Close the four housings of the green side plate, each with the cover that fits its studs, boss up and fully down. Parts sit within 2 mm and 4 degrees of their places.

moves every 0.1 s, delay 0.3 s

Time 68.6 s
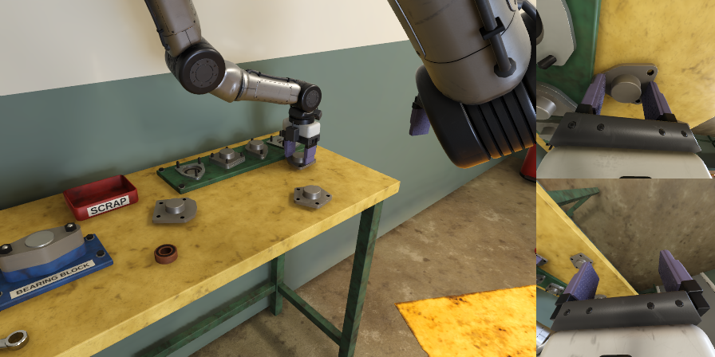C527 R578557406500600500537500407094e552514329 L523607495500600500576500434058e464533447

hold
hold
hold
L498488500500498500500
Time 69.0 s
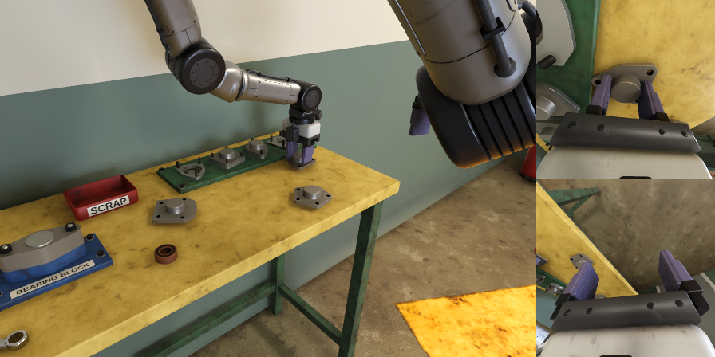C527 R578557406500600500537500407094e552514329 L523607495500600500576500434042e464533447

L496475499500494500500
L491468498500482499500
L484469495500471500500
L475479492500465500500
L470488490500464500500
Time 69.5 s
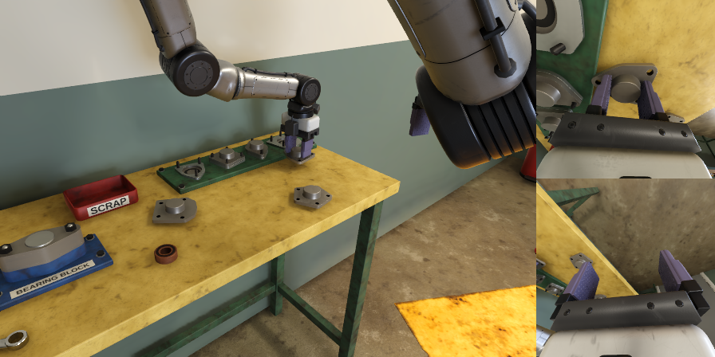C527 R578557406500600500537500407094e552514329 L521599494500600500583500444042e459534445

L467495490500464500500
L467497490500464500500
L466499489500464500500
L466499489500464501500
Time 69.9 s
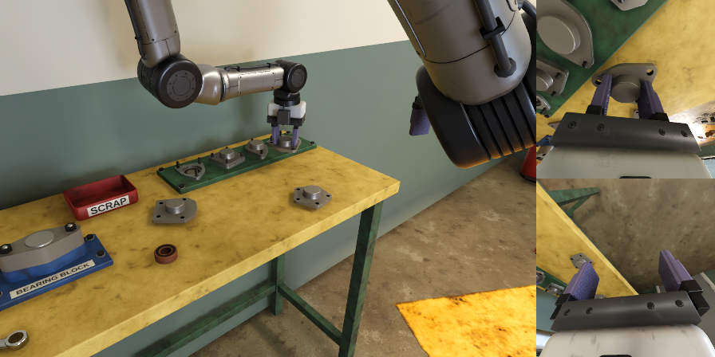C527 R578557406500600500537500407094e552514329 L509593490500600500600500493042e451538433

L466500489500464501500
L467499489500464500500
L467499489500464500500
L466499489500464500500
